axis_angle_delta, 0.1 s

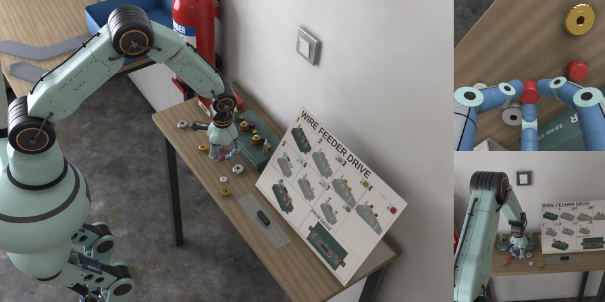R 485 -110 38, 0 0 -100, 92 38 0, 15, tips 0 -15 146, 14 8 146, -13 8 147. Base. Camera -75 -1178 1361, 32 60 -73, 88 -47 1

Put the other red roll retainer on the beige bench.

position: -0.4 0.0 -1.9; rotation: 0.00 1.00 -0.03 0.2; gripper: 0.0; thumb: 0.0 1.7 -0.9; index: -2.2 -1.2 -1.5; middle: 2.5 -1.3 -1.7
